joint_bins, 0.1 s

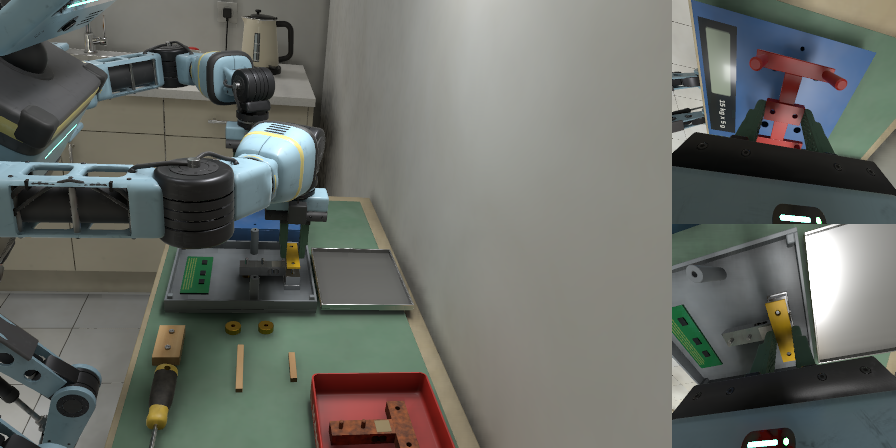R joints 122 8 -92 74 -88 88 -24, 560 0 879, -1 1 -100, 100 -1 -1, 23. L joints 125 56 -89 112 -86 93 -35, 482 271 916, 1 0 -100, 100 -1 1, 50. Torso joints 357. Base. Camera 465 -927 1393, 16 89 -43, 99 -14 9

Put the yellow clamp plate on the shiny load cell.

127 128 128 129 127 127 129 0 128 128 128 128 128 128 128 92 128 128 128 128
